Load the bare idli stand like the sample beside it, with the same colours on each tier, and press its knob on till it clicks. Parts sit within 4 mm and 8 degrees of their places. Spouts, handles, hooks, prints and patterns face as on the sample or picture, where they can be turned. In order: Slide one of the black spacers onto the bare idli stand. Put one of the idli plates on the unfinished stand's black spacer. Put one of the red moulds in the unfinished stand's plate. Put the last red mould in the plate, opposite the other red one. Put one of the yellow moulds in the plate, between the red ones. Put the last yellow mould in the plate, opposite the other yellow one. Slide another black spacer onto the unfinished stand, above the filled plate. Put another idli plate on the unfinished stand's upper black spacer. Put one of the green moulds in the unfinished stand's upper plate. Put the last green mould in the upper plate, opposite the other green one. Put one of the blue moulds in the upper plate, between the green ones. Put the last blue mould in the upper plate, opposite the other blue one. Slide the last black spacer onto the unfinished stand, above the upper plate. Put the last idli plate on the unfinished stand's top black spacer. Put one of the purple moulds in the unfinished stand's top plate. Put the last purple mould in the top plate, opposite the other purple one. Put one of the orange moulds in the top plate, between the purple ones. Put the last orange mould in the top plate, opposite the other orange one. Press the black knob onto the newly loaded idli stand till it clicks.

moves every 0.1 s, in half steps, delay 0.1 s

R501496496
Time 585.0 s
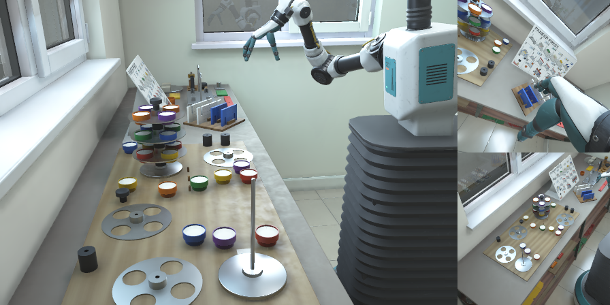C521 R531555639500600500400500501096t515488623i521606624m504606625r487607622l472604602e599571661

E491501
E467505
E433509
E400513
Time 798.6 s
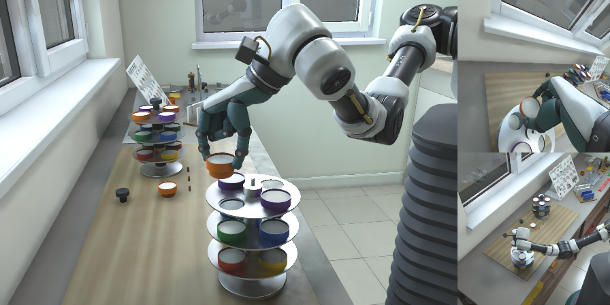C521 R498564401490599486420500560030t515515624i515575625m506545562r490543556l478542551e574557440

R516526494499510502500
hold
R504496502
hold
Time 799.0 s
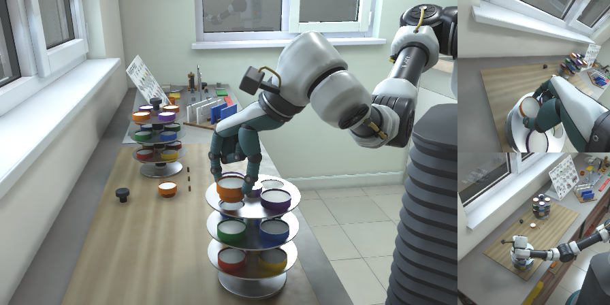C521 R501570397488598487427500568030t515515624i515575625m506545562r490543556l478542551e577558438

hold
hold
R502504501
R500514500
R500520500
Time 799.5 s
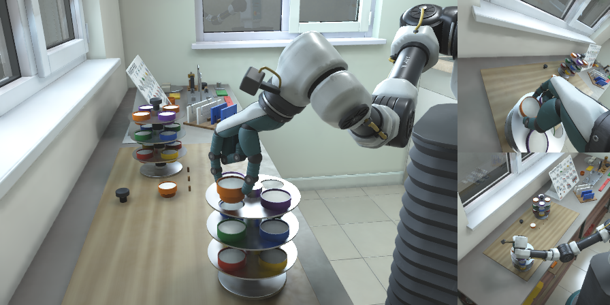C521 R501571397488598487426500568030t515515624i515575625m506545562r490543556l478542551e577558438

R502518501
R504512500
R504506500
hold
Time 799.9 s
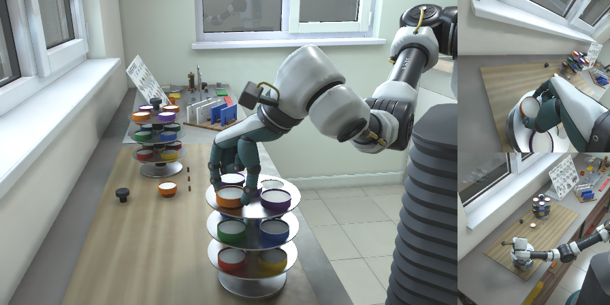C521 R501575397488598487426500568030t515515624i515575625m506545562r490543556l478542551e578560439

R502498501
hold
hold
hold
R504496502t500508499i501493499
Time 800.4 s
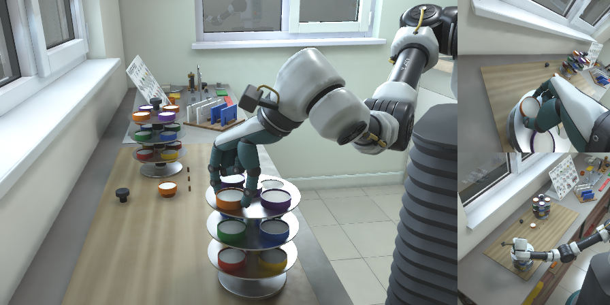C521 R501576397488598487426500568030t515515624i515575625m506545562r490543556l478542551e578560439

Rt500501500i500499500
Rt500498500i500502500
Rt500496500i500504500
R502492501t500490500i500511500m500499503r500499502l500499501
R502488501t500489500i500513500m500499506r500496503l501498505
R497480507500502500500t500494500i500509500r500499505l500499504
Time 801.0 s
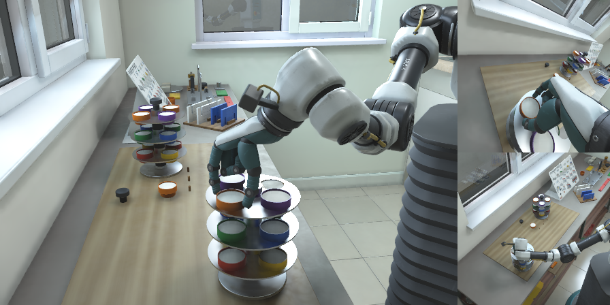C521 R501576397488598487426500568038t515510625i515581626m506545563r490543556l478541551e578560439

R490474518i500503500m500500506r500499503l500499503
R471468542497504503500t500501500m500500506r500500502l501499504
R452472567493506506500r500501504l501499504
R435482594492510508500m500500503r500501504
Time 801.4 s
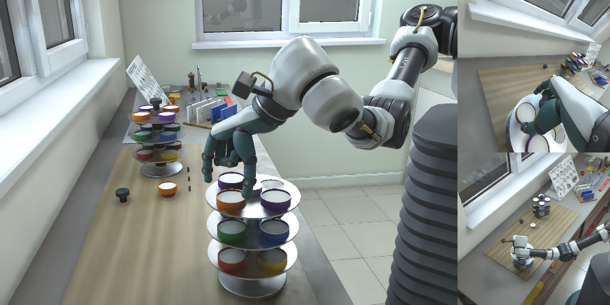C521 R498571401487598486427500569048t515504624i515590626m506544571r490541561l478539556e575559440

R431494608492510508500r500500502
R434510616492510508500r500499501l500500501
R442522619492510510500r500499501
R450536618494510510500
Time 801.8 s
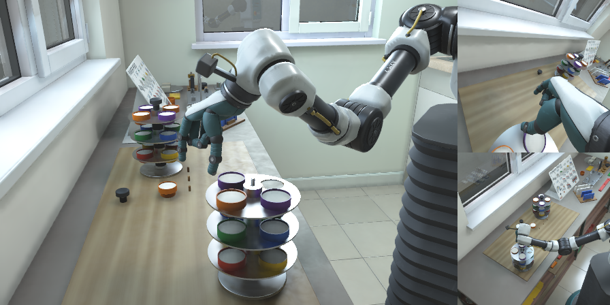C521 R484571421481597482432501573048t515504624i515590626m506544574r490541564l479539559e565565454

R458546617494510508500r500500501
R461554618494510508500
R464556617494508508500
R466560616494508508500
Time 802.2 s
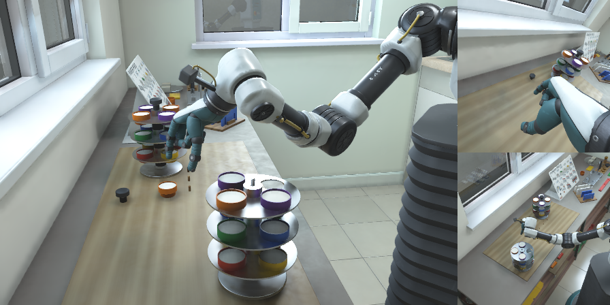C521 R474580445474594479437500578048t515504624i515590626m506544574r490540566l478539560e559575476

R467560614494508508500
R469564615494510508500
R471564611494510508500
R474564604494508508500
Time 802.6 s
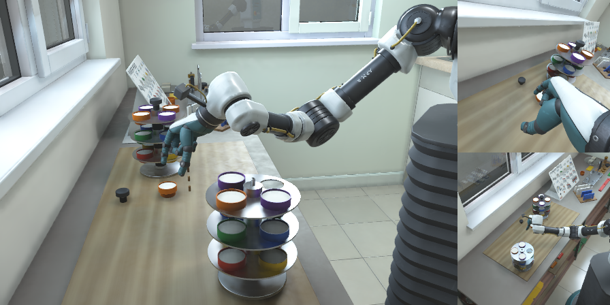C521 R466593468468592477442500581048t515504624i515590626m506544574r490540566l478539560e557578505

R477560590495506507500
R484552569498506506500
R489540547498504506500
R496522524
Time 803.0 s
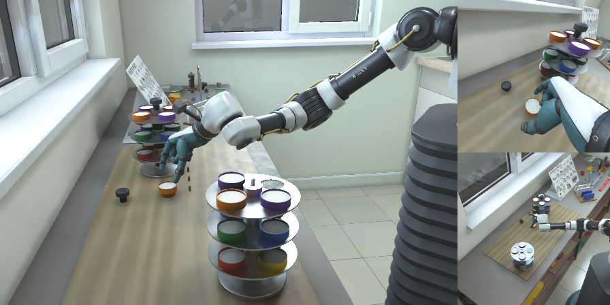C521 R461606486462589475446500584048t515504624i515590626m506544574r490540566l478539560e558575524

hold
hold
hold
hold
hold
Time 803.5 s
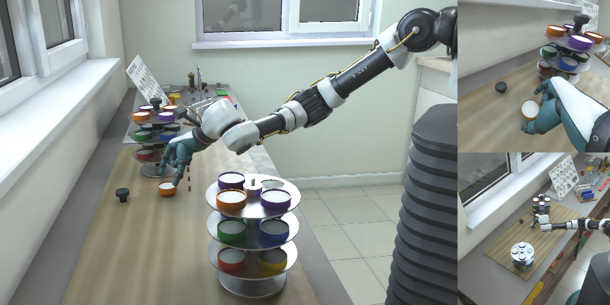C521 R460609489461589475446500584048t515504624i515590626m506544574r490540566l478539560e559574527

R501498498
hold
hold
hold
R500508504500502500500t500504500i500497500
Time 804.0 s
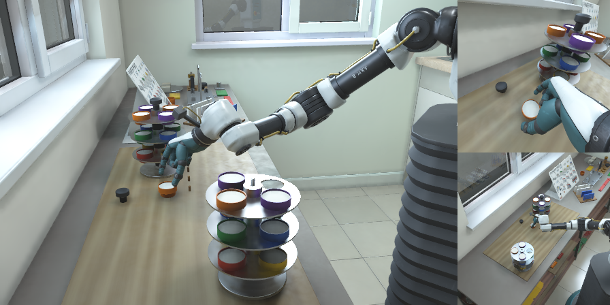C521 R460609489461589475446500584048t515504624i515590626m506544574r490540566l478539560e559574526

R498518510
R499526508t500504500i500497500
R500524504t500504500i500497500
R502520501i500497500
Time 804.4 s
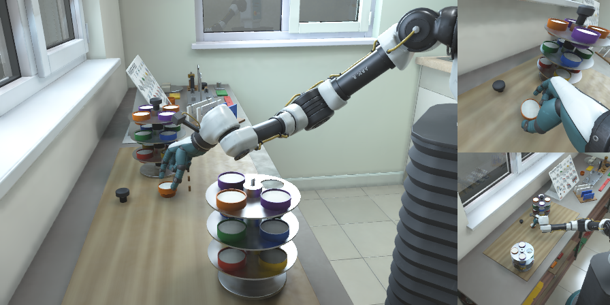C521 R459614490461589475447500585042t515508624i515586626m506544574r490540566l478539560e560576526

R502512501t500504500i500497500
Rt500503500i500496500
Rt500503500i500496500
Rt500503500i500496500
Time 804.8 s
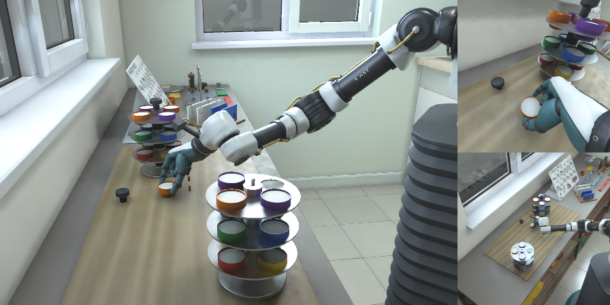C521 R459617491461589476447500585035t515513624i515582626m506544574r490540566l478539560e561577524

Rt500503500i500495500
Rt500504500i500495500
Rt500504500i500494500
Rt501502499i501496499
R503492499t501508499i501491499m500500498r500500498l500501498
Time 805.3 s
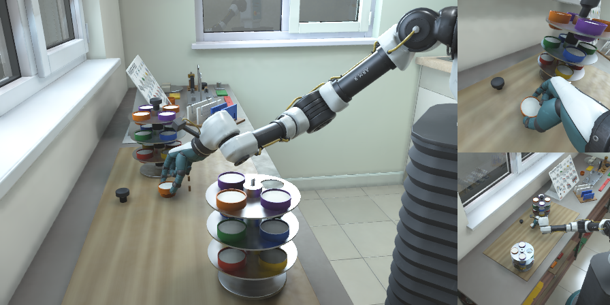C521 R459617491461589475447500585030t515515625i515577626m506544574r490540566l478539560e561577524

R503482497t501514498i501487497m500500497r500500497l501500497
R507470494t501515498i501486498m500500497r500500497l501501497
R515454485499498502500t501516497i502485497m500500497r500500497l501501497
R528438470499494502500t501516498m500500497r500500497
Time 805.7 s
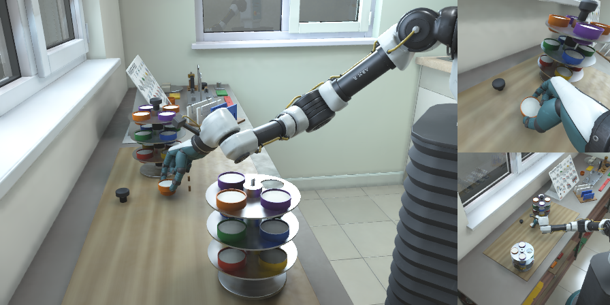C521 R459614490461589475447500585029t515516624i515575625m506544571r490540563l479539557e560576525

R544426451499492502500m500500497r500500497l500500498
R558420435499490502500m500500497r500500497l500500498
R565420423499488502500
R569424418497486501500m500500497r500501498l500501498
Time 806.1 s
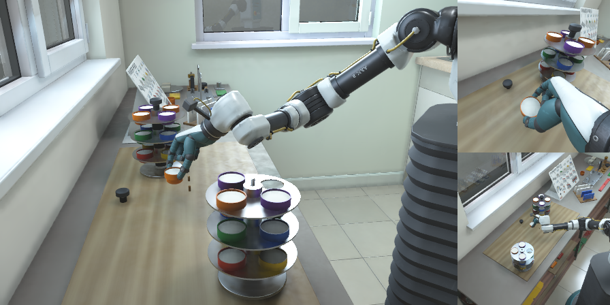C521 R467601481460588473443500582028t515516624i515575625m506544568r490540559l479540554e559574527

R572428417497486501500
R573430418497486501500m500500497r500501498l500501498
R574434416499488502500
R577436415499488502500
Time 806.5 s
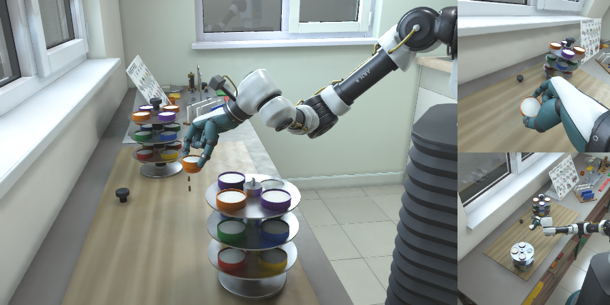C521 R481587465462587468436500577028t515516624i515575625m506544564r490541557l478541552e562580517

R577438415499488502500m500501499r499501499
R579440416497488501500
R579444414500488500500
R582450413501488498500
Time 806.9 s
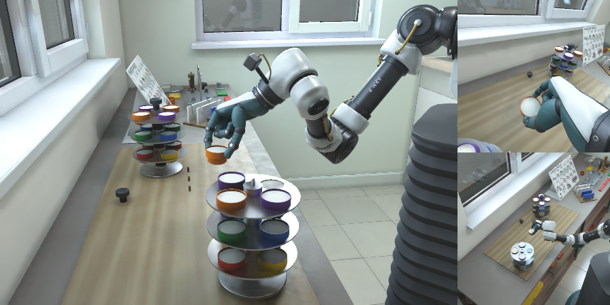C521 R496575448464586464430500571029t515516624i515575625m506545563r490542556l478542551e570588491

R582458409501488498500
R578470407503490499500
R566488410503490497500
R551504420503492497500
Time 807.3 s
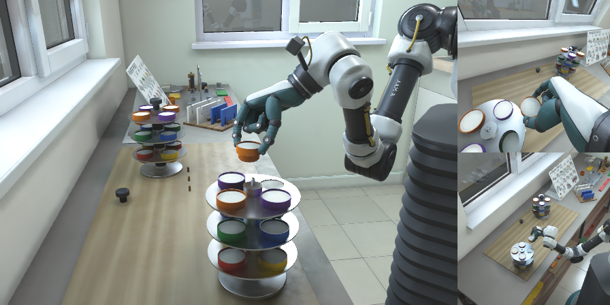C521 R512567429468587463424500565029t515516624i515575625m506545562r490542556l478542551e585587463

R530516439503494497500
R514522460
R506514481
hold
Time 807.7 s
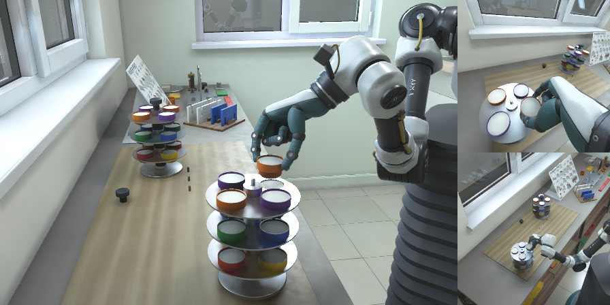C521 R519569416471589464422500562029t515516624i515575625m506545562r490542556l478542551e596585453

R504496500
hold
hold
R504506502498500499500
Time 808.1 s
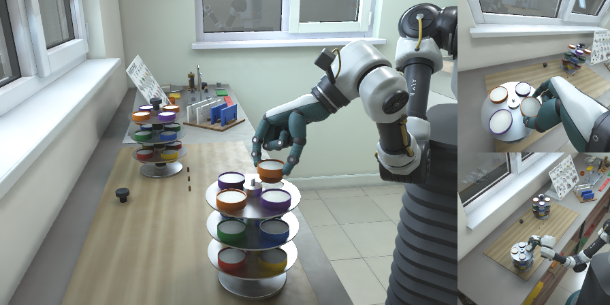C521 R520570415471588463422500562029t515516624i515575625m506545562r490542556l478542551e596585452

R504516502496500498500
R504520502
R504518502
R504512502
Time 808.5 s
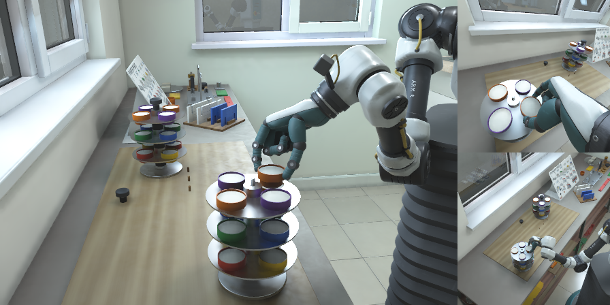C521 R520573415472588462422502562029t515516624i515575625m506545562r490542556l478542551e597587454

R504508500
R503504499
hold
R502496501
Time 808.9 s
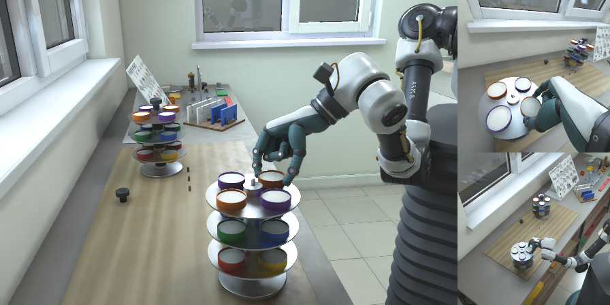C521 R520576415472588462422502562029t515516624i515575625m506545562r490542556l478542551e598588455

hold
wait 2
R504496500502500501500t501512498i500489498r500501500
Rt500504500i500496500r500501500
R504496500501500503500t500499500i500501500r500499500
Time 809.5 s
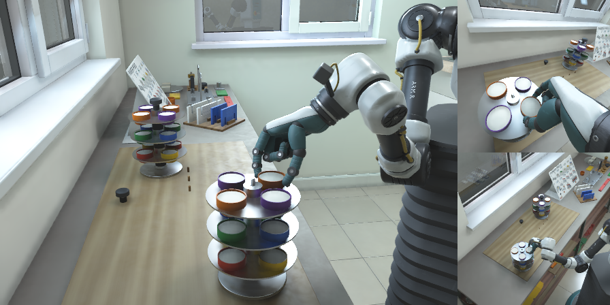C521 R520576415472588463422501562029t515516624i515575625m506545562r490543556l478542551e598588455

Rt500497500i501503500r500499500
R502494501t500495500i501505500
R501488503i500505500m500499505r500500503l500500503
R496478509500498500500t500498500i500503500m500498507r500499503l500499503
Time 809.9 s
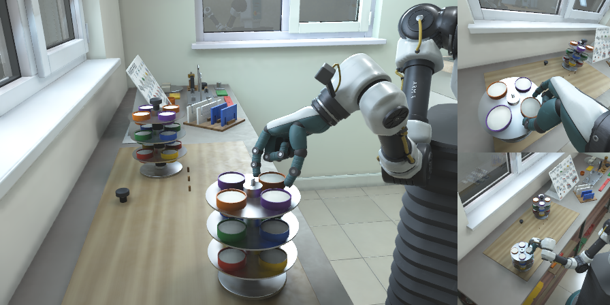C521 R520576415471588463422500562036t515512625i516580626m506545563r490542556l478542551e599588455

R486468518501496498500m500498508r500499507l501498506
R461466536503494499500t500501500m500500506r500499505
R434474553503490499500m500501504r500500503l500500503
R412490565505486498500r500500502l500500502
